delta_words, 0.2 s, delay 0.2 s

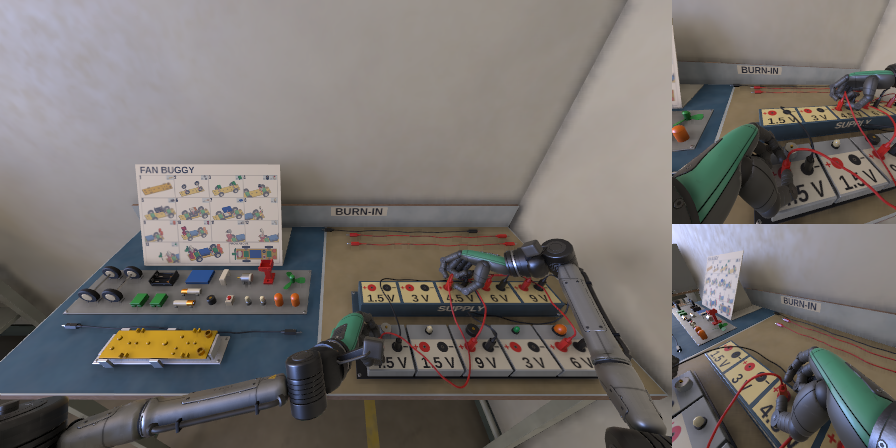R 281 478 394, -60 76 -24, -41 -4 91, 10, tips 17 29 107, 18 65 107, 6 44 72, -10 41 64, -21 39 58. L 92 499 257, 66 74 9, 7 5 -100, 5, tips 19 -31 108, 19 -57 110, 6 -46 62, -10 -43 56, -22 -42 50. Base. Head 0 31. Camera 540, 0 59 80, 100 0 0

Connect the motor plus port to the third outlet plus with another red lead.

R right 19 up 28 away 9 tipaway 1 tipright 3 open 2t500498499i499501500m500500504r500500502l501500501 L left 21 up 31 away 2 tipnear 1 tipleft 3 open 23t497516501i498480498m500502509r500502506l501502506 B500500500
